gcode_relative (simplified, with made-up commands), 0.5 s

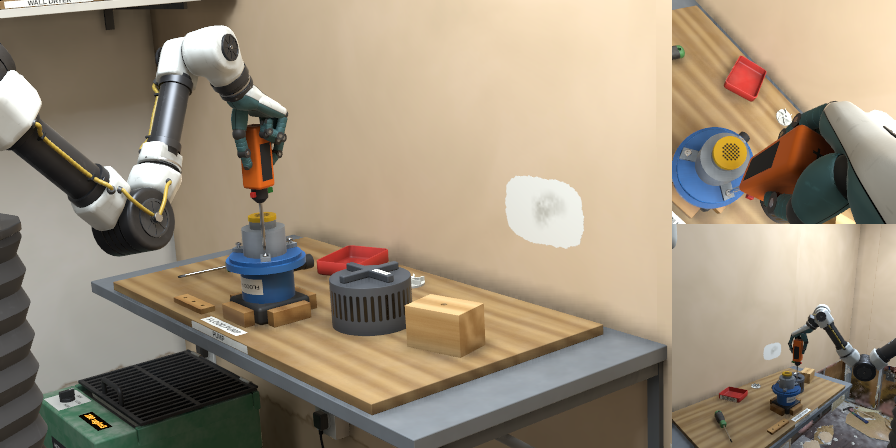R 523 -320 312, 0 4 -100, 96 -27 -1, 35, tips 12 21 124, 24 71 125, 6 72 125, -10 43 56, -22 42 51. Base. Camera -1123 -1270 640, 87 43 -23, 43 -90 -7

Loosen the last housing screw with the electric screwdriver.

G91 G1 X-2.8 Y0.5 Z-18.8 A-0.1 B-0.1 C0.0 S20.7
M100 (thumb) 1.4 0.2 -0.1
